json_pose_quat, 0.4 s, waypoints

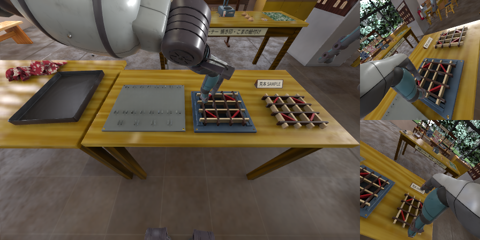R 593 -447 241, 0 0 -100, 100 0 0, 119, tips 21 -14 152, 30 130 154, 6 130 155. L 604 -92 127, 6 -3 -100, -78 62 -7, 19, tips 21 -31 154, 22 -86 155, 9 -54 93. Base. Head 3 52. Camera 251 3 421, 61 3 -79, 4 -100 0
{"right": {"position": [0.593, -0.447, 0.241], "rotation": [0.000, -0.707, -0.707, -0.001], "gripper": 0.119, "thumb": [0.021, -0.014, 0.152], "index": [0.030, 0.130, 0.154], "middle": [0.006, 0.130, 0.155]}, "left": {"position": [0.604, -0.092, 0.127], "rotation": [0.020, -0.434, 0.900, -0.027], "gripper": 0.019, "thumb": [0.021, -0.031, 0.154], "index": [0.022, -0.086, 0.155], "middle": [0.009, -0.054, 0.093]}, "base": [0.000, 0.000, 0.000], "head": [0.045, 0.909]}

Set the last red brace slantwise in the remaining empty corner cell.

{"right": {"position": [0.593, -0.447, 0.240], "rotation": [0.000, -0.707, -0.707, 0.000]}, "left": {"position": [0.621, -0.030, 0.179], "rotation": [0.004, -0.347, 0.938, -0.005], "gripper": 0.043, "thumb": [0.021, -0.014, 0.153], "index": [0.021, -0.102, 0.155]}, "base": [0.000, 0.000, -0.001], "head": [0.038, 0.909]}
